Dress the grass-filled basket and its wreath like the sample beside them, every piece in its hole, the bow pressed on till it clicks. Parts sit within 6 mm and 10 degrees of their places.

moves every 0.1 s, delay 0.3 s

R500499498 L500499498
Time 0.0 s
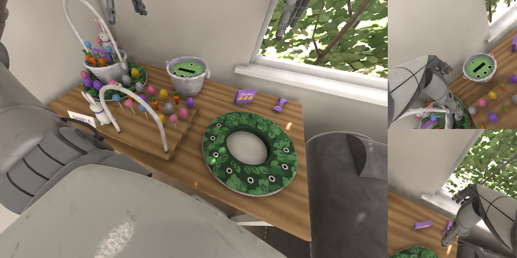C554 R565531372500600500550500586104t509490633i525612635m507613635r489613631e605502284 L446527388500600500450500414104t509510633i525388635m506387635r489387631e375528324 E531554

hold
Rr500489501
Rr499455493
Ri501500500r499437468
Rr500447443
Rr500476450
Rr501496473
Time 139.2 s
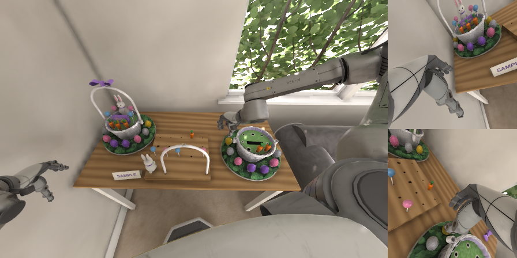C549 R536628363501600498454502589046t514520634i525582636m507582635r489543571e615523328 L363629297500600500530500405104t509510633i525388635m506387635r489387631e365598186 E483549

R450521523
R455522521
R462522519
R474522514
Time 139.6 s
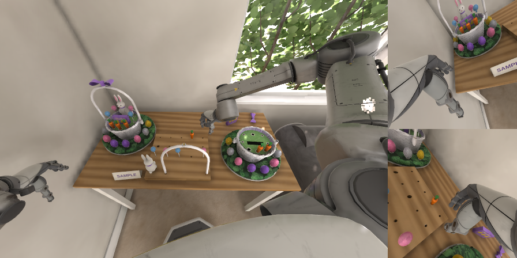C549 R514635374500600499454501589046t514520634i525582636m507582635r489543571e595532343 L363629297500600500530500405104t509510633i525388635m506387635r489387631e366598186 E483549

R484519509
R494512504
R500504501
hold
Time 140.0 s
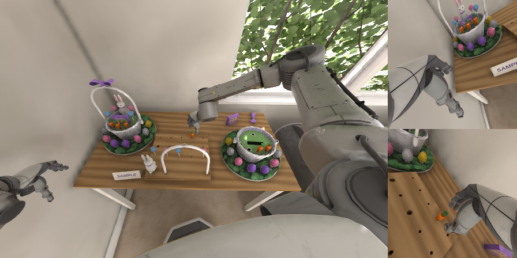C549 R497644381500600499454501589046t514520634i525582636m507582635r489543571e579541350 L363630296500600500530500405104t509510633i525388635m506387635r489387631e366598186 E483549

hold
hold
hold
hold
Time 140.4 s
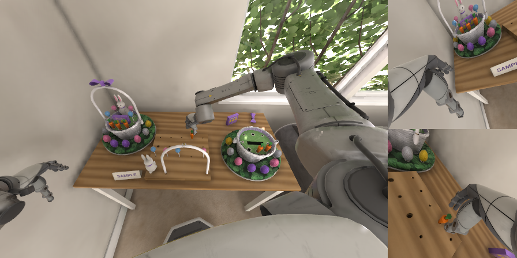C549 R495648382500600499454501589046t514520634i525582636m507582635r489543571e576544351 L363629296500600500530500405104t509510633i525388635m506387635r489387631e366598186 E483549

R502500500
R503500500
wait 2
R501499499
hold
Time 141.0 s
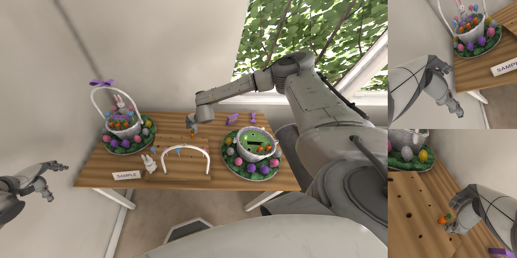C549 R496648383500600500454500589046t514520634i525582636m507582635r489543571e577544351 L363630297500600500530500405104t509510633i525388635m506387635r489387631e366598186 E483549

R501506499t501504500i500496500m500497500
R500518499t501507500i500492500m500493500
R500527499t502510500i500489500m500490500
R501526500t502511500i500489500m500489500
R501519499t502511500i500489500m500489500
